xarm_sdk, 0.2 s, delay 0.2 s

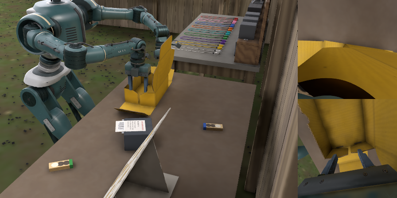R 485 -110 88, 1 0 -100, 100 -1 1, 62. L 543 121 86, 17 -23 -96, -5 -97 22, 0. Base. Camera 949 -1371 747, -27 84 -47, 95 32 1
right.set_servo_cartesian([484.8, -109.5, 87.8, 179.2, 0.2, 89.6])
right.set_gripper_position(482)
left.set_servo_cartesian([543.4, 121.5, 86.1, 167.0, -10.0, -0.4])
left.set_gripper_position(0)
base.move(0.0, 0.0, 0.0)

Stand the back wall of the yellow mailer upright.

right.set_servo_cartesian([497.1, -108.7, 79.1, 179.6, 0.0, 89.6])
left.set_servo_cartesian([544.1, 122.8, 74.0, 167.4, -9.2, -0.4])
base.move(-0.1, 0.0, 0.0)
